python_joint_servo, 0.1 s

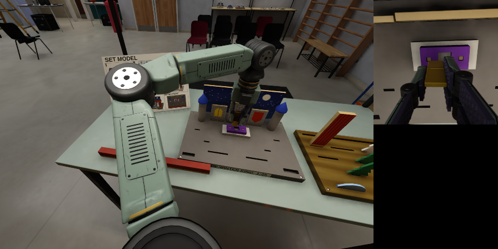R joints -12 112 84 96 67 94 -59, 617 -318 84, 0 1 -100, -45 -89 -1, 20. Torso joints 608. Base. Camera 236 -19 468, 71 -17 -69, -23 -97 0
arm.servo_j([-0.209, 1.960, 1.459, 1.670, 1.173, 1.648, -1.027])
arm.gripper.move(0.020)
torso.move(0.608)
base.move(0.000, 0.000, 0.000)

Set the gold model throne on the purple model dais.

arm.servo_j([-0.172, 1.946, 1.491, 1.658, 1.189, 1.617, -1.083])
arm.gripper.move(0.000)
